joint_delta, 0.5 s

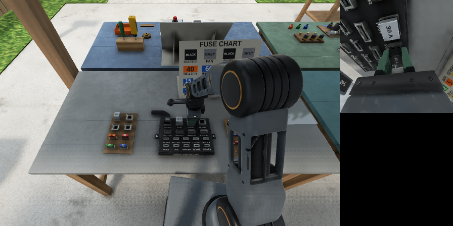R joints -19 28 114 1 37 -79, 452 137 72, 1 1 -100, 99 13 1, 27. Torso joints 534. Base. Head 8 54. Camera 13 177 703, 58 8 -81, 14 -99 0

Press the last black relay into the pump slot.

R501535497497470502473 B500500500 E500500
